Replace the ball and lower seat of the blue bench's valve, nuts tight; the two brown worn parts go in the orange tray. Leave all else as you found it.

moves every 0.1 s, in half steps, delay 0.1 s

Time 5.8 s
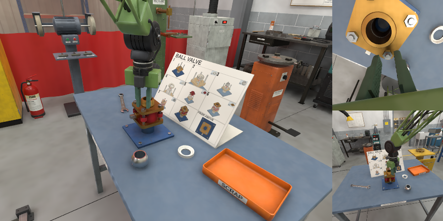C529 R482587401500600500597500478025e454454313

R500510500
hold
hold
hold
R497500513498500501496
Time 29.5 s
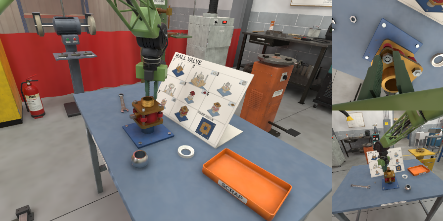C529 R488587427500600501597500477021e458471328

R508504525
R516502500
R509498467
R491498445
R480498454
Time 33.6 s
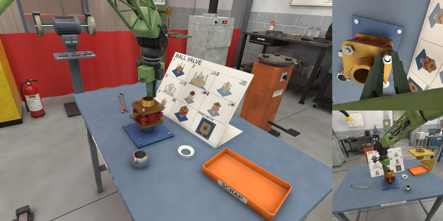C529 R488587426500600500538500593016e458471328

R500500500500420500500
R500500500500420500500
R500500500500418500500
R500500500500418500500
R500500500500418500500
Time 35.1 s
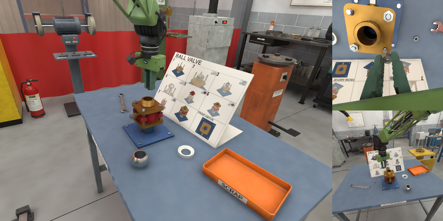C529 R485577427500600500429500570016e455467325

R475502508500568500500
R484502506500540500500
hold
hold
R490504503500532500500
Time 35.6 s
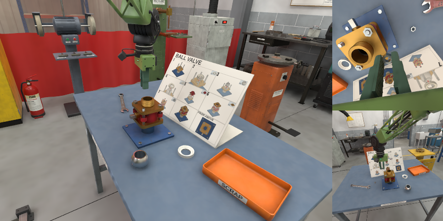C529 R480577428500600500461500592016e453467326

R478506508500566500500
R471508509500578500500
R472510507500578500500
R474512509500580500500
R472514510500580500500
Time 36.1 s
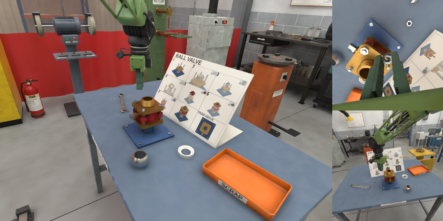C529 R475579429500600500513500599016e450467327

R471516509500578500500
R472518507500578500500
R474520509500578500500
R474522509500578500500
R472524510500578500500
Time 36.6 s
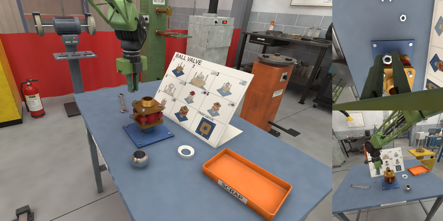C529 R467584432500600500580500560016e445470330

R472528510501578502500
R474532509501576502500
R474534506500574500500
R475540508500572500500
R475542508500570500500
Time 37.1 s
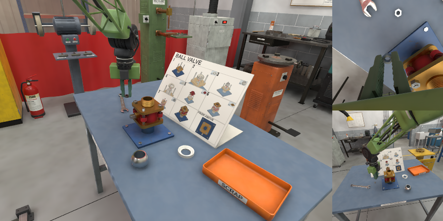C529 R460592434500600500600500493016e442474334

R477544506500566500500
R478548505500560500500
R482554507500552500500
R485556504500544500500
R488556505500534500500
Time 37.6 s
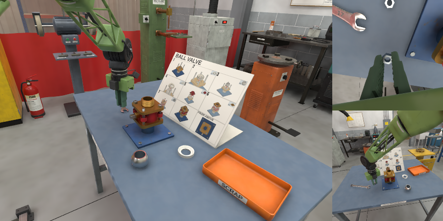C529 R454605436500600500581500441016e439481339

R491556502501524502500
R494550502501514502500
R497540500500506500500
R498532501
R500522500
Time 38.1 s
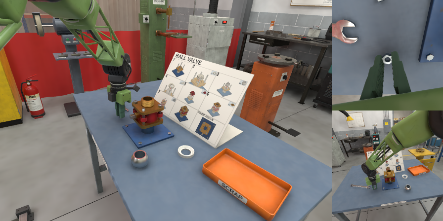C529 R453618436500600500571500429016e439488344

R500508500
R500502500500502500500
hold
hold
R499500498500500500510
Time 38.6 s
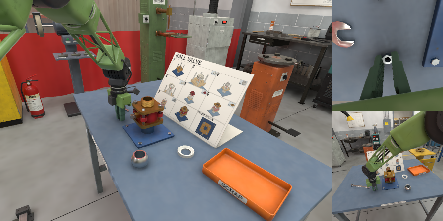C529 R453620436500600500570500429016e439489344

R499500498500500500509
R500500500
hold
R500498500
R500482500
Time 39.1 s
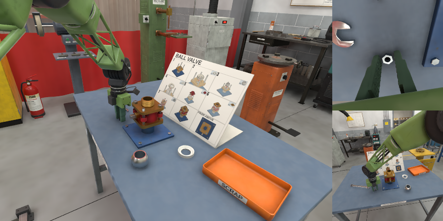C529 R452620436500600500570500429025e439488344

R500462500
R502432499
R503412497500502500500
R512406493500508500500
R522412489500514500500
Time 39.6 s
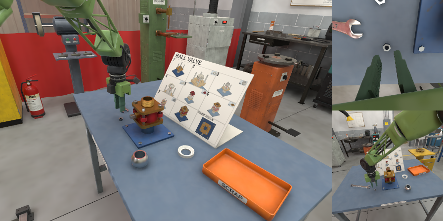C529 R453602435500600500568500427025e439479338

R533420483500520500500
R542422475500526500500
R552430469500534500500
R560442463500540500500
R572452458500546500500
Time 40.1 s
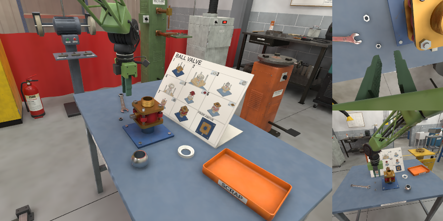C529 R466583429500600501546501411025e445466328

R580460452498552501500
R587472448498558501500
R589488447499560498500
R587502448499556498500
R579512455500550500500
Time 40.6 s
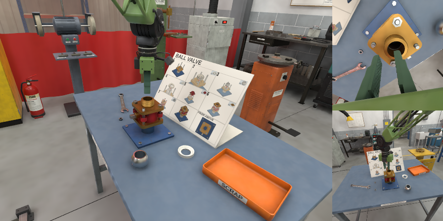C529 R489577415500600500496500400025e457460318

R557526468500536500500
R531534482500520500500
R510538494499508498500
R503538497
R500530500500500500500
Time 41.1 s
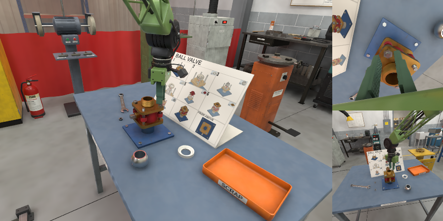C529 R497586411500600500478500403025e463462318

R500520500
R500510500
hold
hold
hold
R518500500500500500496
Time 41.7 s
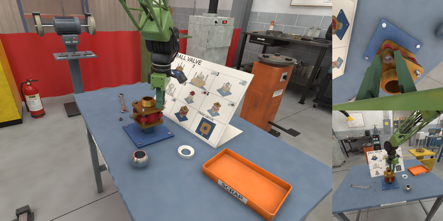C529 R497588411500600500478500402025e463463319

R534500497
R526500491
R501500486
R466500494
R445498509
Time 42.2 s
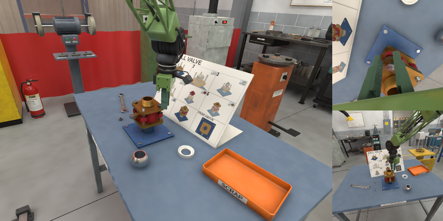C529 R500588409500600500478500403023e464462318

R453500518
R484500516
R532500504
R555498491
R547500484
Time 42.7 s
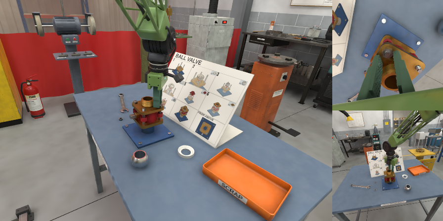C529 R495588412500600500478500403023e462463320

R513500484
R468498496
R444498511
R453500518
R487500516
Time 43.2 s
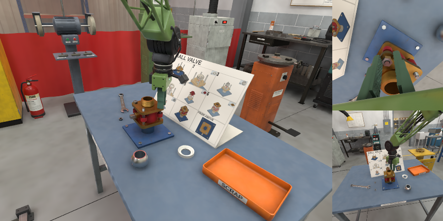C529 R494588411500600501478501403022e461462319

R532500504
R555500491
R547502484
R513502484
R468500496
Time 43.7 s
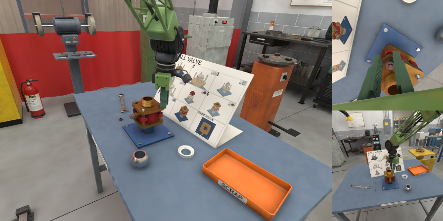C529 R501588409500600500478500403021e465463318

R445498509
R453500518
R486498517
R532500504
R556500489
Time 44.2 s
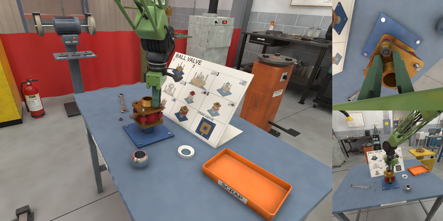C529 R494588412500600500478500403022e461463320

R547502484
R513502484
R466500494
R445498509
R453500518
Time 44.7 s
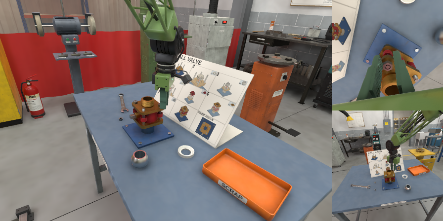C529 R499588409500600501477501403023e464462318

R486498517
R532500504
R556500489
R547500484
R513502484
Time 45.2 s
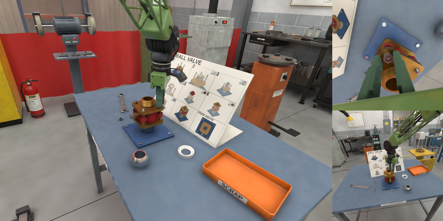C529 R500587410499600499478499403021e466463319

R468500496
R446498511
R454498517
R487498516
R532500504
